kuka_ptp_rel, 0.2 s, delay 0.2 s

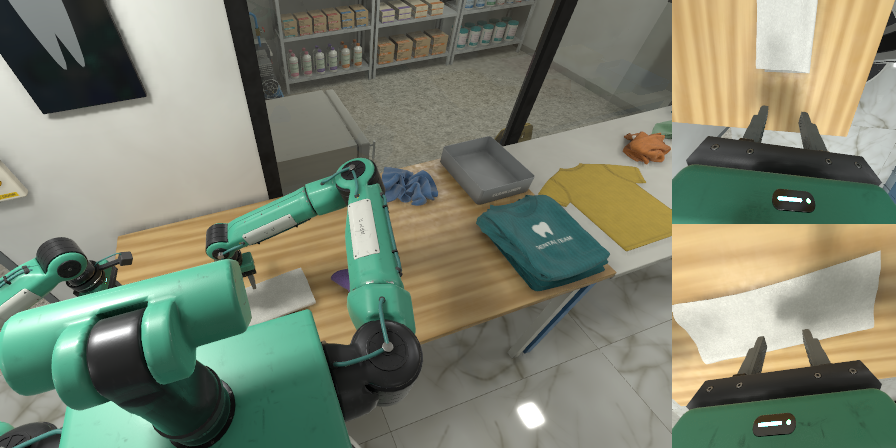R joints 93 18 -111 103 -90 72 -97, 505 -13 114, -3 -3 -100, 3 -100 3, 54. L joints 71 62 -69 123 88 -92 -34, 478 263 216, 1 -12 -99, -100 6 -2, 46. Torso joints 673. Base. Camera -105 -128 990, 64 -19 -74, -30 -95 -2

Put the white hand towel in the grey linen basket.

R: PTP_REL {A1 -0.13, A2 -0.25, A3 0.02, A4 -0.15, A5 -0.12, A6 -0.14, A7 -0.32}
R: GRIP(56.6)
L: PTP_REL {A1 0.10, A2 -0.18, A3 -0.04, A4 -0.05, A5 0.28, A6 -0.43, A7 0.65}
